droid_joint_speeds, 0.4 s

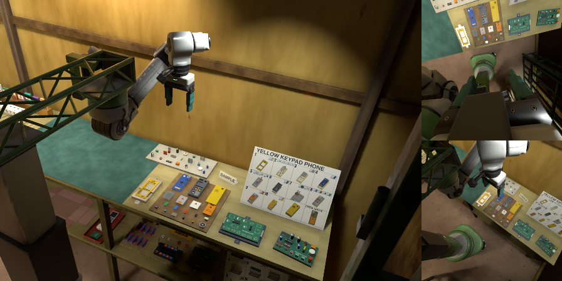R joints 4 114 50 112 -130 -114 -134, 430 -239 1493, 2 0 -100, 0 -100 0, 73. Torso joints 590. Base. Camera -508 -770 2084, 76 32 -57, 43 -90 7

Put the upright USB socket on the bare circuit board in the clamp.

[-0.76, -0.22, 0.21, 0.46, 0.25, 0.26, 0.56, 0.72, 0.003, 0.000, 0.000, 0.000]
